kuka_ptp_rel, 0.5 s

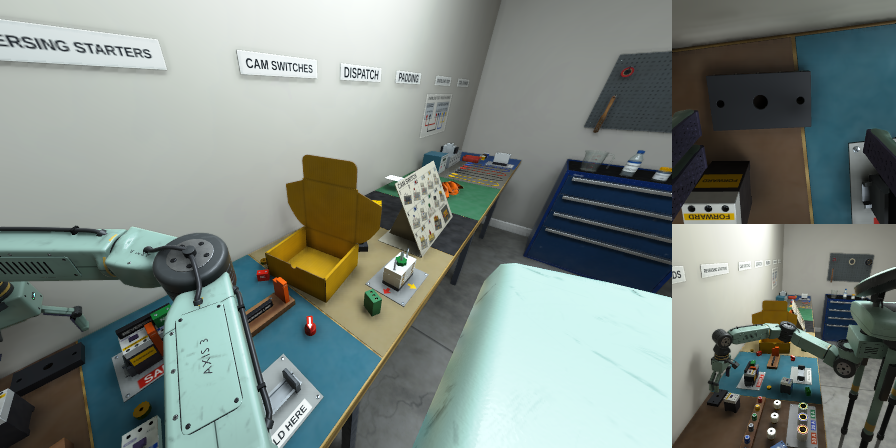R joints 28 105 -88 76 98 -91 56, 842 110 87, 13 -1 -99, -13 -99 0, 110. Torso joints 621. Base. Camera 215 -68 525, 57 -65 -50, -75 -66 0

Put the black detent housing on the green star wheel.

PTP_REL {A1 -2.95, A2 -3.66, A3 -2.80, A4 -1.38, A5 -3.35, A6 3.35, A7 -1.34}
